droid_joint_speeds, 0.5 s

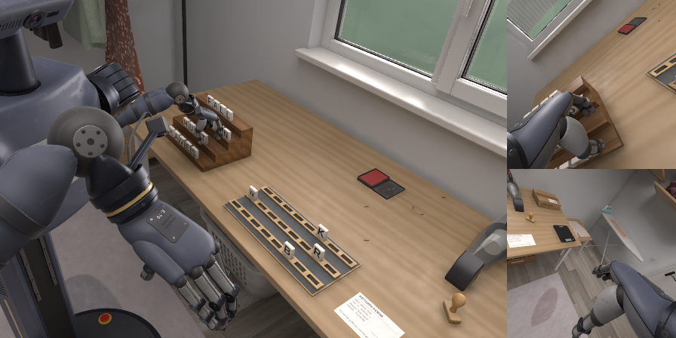R joints 102 50 -68 112 76 -98 58, 513 -203 1225, 0 0 -100, 100 0 0, 96, tips 15 -12 123, 21 106 124, 4 106 125, -13 107 122, -28 104 102. L joints -46 15 72 123 41 -72 17, 133 623 898, 2 1 -100, -52 -86 -2, 54, tips 15 -13 125, 24 -81 125, 6 -82 125, -10 -41 66, -22 -39 59. Torso joints 720. Base. Camera 680 -490 1646, -26 78 -58, 93 36 8

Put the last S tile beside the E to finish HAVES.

[0.00, 0.00, 0.00, 0.00, 0.00, 0.00, 0.00, 0.00, 0.000, 0.000, 0.000, 0.000, 0.000, 0.000, 0.000, 0.000, 0.000, 0.000, 0.000, 0.000, 0.000, 0.000, 0.000, 0.16, 0.28, -0.19, 0.16, -0.18, -0.36, 0.34, 0.35, 0.000, 0.000, 0.000, 0.000, 0.000, 0.000, 0.000, 0.000, 0.000, 0.000, 0.000, 0.000, 0.000, 0.000, 0.000, 0.000, 0.000, 0.000, 0.000]
